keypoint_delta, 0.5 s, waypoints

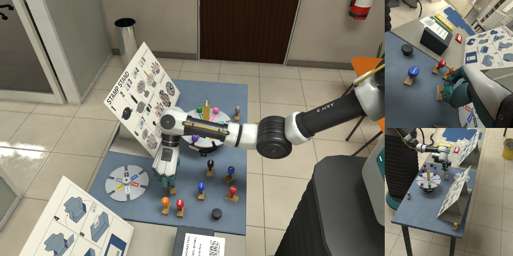R -81 822 565, 0 100 1, -24 0 -97, 16, tips 16 31 124, 24 60 125, 6 65 125, -10 40 65, -21 39 59. Base. Camera 888, -1 71 71, 100 1 0

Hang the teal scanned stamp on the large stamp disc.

R565431509497500483505500514t503531486i498486494m499482492r500500495l501501495 B500500500
